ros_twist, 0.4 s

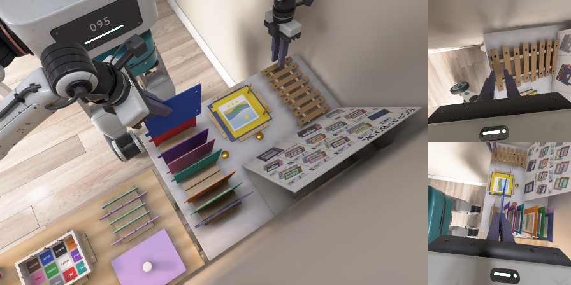R 383 19 299, 3 43 -90, 100 -6 0, 5. L 319 505 48, 29 -2 -96, 95 -5 29, 25. Base. Camera 664 -62 859, -25 22 -94, 57 82 4

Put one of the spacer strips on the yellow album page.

right_twist: {linear: {x: 0.000, y: 0.000, z: 0.000}, angular: {x: 0.00, y: 0.00, z: 0.00}}
right_gripper: {position: 0.000}
left_twist: {linear: {x: 0.000, y: 0.000, z: -0.016}, angular: {x: 0.00, y: 0.00, z: 0.00}}
left_gripper: {position: 0.025}
cmd_vel: {linear: {x: 0.000, y: 0.000}, angular: {z: 0.000}}
